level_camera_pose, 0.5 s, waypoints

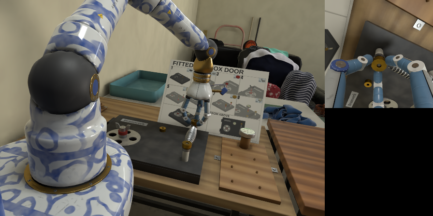R 150 330 773, 0 100 1, -36 1 -93, 27, tips 0 -21 147, 16 12 146, -20 9 147. Camera 414, 3 35 93, 100 -9 0
R537583443500600501464501407027t500500500i500500500m500500500

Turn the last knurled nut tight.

R537583443501600500565500424036t500495500i506501501m498503500
